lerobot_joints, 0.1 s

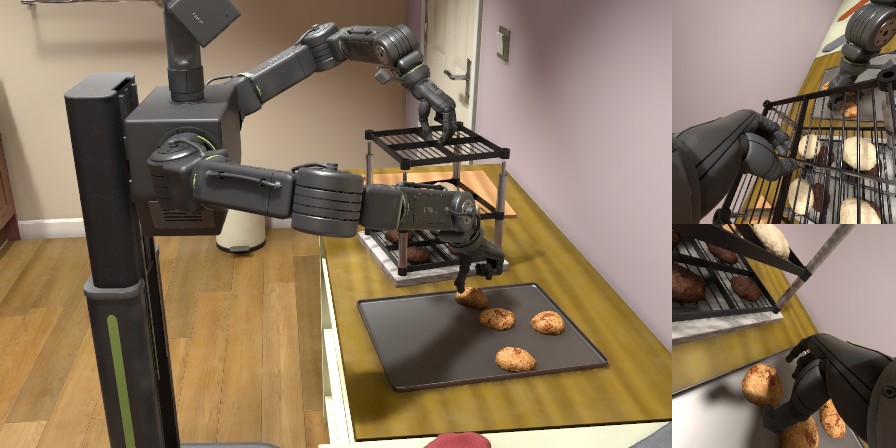R joints 99 44 -115 95 85 -35 17, 583 -143 904, 0 0 -100, 78 63 0, 43, tips 13 1 100, 13 77 100, 6 37 62, -9 34 55, -18 33 50. L joints 114 40 -94 105 88 -67 40, 529 74 1117, 0 -1 -100, -87 49 0, 10, tips 12 -29 104, 20 -52 105, 6 -51 105, -9 -36 47, -17 -33 46. Torso joints 688. Camera 319 -1362 1551, 0 92 -39, 100 -1 -1
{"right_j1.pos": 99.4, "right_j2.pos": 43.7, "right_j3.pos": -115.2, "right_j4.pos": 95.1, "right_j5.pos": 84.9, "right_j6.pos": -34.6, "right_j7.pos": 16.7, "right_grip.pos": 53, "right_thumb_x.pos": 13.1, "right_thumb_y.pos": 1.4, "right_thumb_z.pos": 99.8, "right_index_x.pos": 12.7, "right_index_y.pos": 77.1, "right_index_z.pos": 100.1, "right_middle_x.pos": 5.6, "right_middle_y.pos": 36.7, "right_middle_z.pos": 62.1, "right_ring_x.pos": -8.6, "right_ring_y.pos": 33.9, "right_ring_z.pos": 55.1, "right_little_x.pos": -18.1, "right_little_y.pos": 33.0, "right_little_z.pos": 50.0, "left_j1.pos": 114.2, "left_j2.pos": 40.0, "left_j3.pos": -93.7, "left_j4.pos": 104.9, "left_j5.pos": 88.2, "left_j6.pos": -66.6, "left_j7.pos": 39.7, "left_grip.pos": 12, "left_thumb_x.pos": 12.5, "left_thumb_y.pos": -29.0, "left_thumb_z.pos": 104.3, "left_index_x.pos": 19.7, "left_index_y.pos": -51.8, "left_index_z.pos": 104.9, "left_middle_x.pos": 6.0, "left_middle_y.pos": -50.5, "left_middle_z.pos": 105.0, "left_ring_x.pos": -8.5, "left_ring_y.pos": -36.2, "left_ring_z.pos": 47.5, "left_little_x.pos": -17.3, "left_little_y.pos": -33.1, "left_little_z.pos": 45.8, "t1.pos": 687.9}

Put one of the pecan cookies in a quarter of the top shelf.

{"right_j1.pos": 98.9, "right_j2.pos": 43.7, "right_j3.pos": -115.4, "right_j4.pos": 95.0, "right_j5.pos": 84.4, "right_j6.pos": -34.1, "right_j7.pos": 16.9, "right_grip.pos": 53, "right_thumb_x.pos": 13.0, "right_thumb_y.pos": 2.0, "right_thumb_z.pos": 99.7, "right_index_x.pos": 12.7, "right_index_y.pos": 77.1, "right_index_z.pos": 100.1, "right_middle_x.pos": 5.6, "right_middle_y.pos": 36.7, "right_middle_z.pos": 62.2, "right_ring_x.pos": -8.7, "right_ring_y.pos": 33.8, "right_ring_z.pos": 54.8, "right_little_x.pos": -17.7, "right_little_y.pos": 32.4, "right_little_z.pos": 49.2, "left_j1.pos": 114.2, "left_j2.pos": 40.0, "left_j3.pos": -93.9, "left_j4.pos": 105.5, "left_j5.pos": 87.4, "left_j6.pos": -66.3, "left_j7.pos": 40.3, "left_grip.pos": 0, "left_thumb_x.pos": 13.5, "left_thumb_y.pos": -41.2, "left_thumb_z.pos": 100.3, "left_index_x.pos": 19.2, "left_index_y.pos": -46.4, "left_index_z.pos": 103.3, "left_middle_x.pos": 5.2, "left_middle_y.pos": -44.4, "left_middle_z.pos": 102.1, "left_ring_x.pos": -8.8, "left_ring_y.pos": -35.4, "left_ring_z.pos": 47.0, "left_little_x.pos": -16.7, "left_little_y.pos": -33.1, "left_little_z.pos": 46.1, "t1.pos": 688.0}
